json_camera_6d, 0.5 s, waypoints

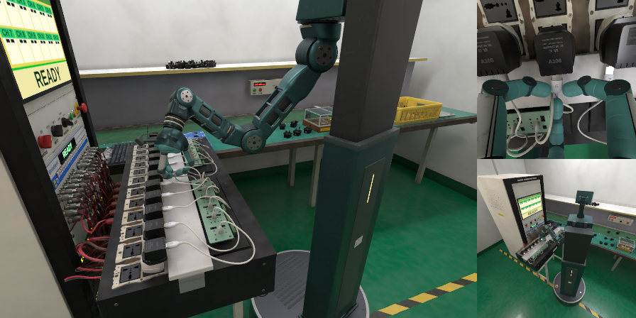R -209 54 813, -6 91 40, 32 -36 87, 17, tips 0 -17 137, 15 9 137, -13 8 136. Base. Camera 540, -2 -91 -41
{"arm": {"position": [-0.209, 0.054, 0.813], "rotation": [-0.945, -0.182, 0.272, 0.321, -0.362, 0.875], "gripper": 0.017, "thumb": [0.000, -0.017, 0.137], "index": [0.015, 0.009, 0.137], "middle": [-0.013, 0.008, 0.136]}, "base": [0.000, 0.000, 0.000]}

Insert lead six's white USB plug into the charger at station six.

{"arm": {"position": [-0.211, 0.047, 0.813], "rotation": [-0.962, -0.033, 0.273, 0.259, -0.440, 0.860], "gripper": 0.014, "thumb": [0.000, -0.016, 0.137], "index": [0.013, 0.008, 0.136], "middle": [-0.012, 0.007, 0.136]}, "base": [0.000, 0.000, 0.000]}
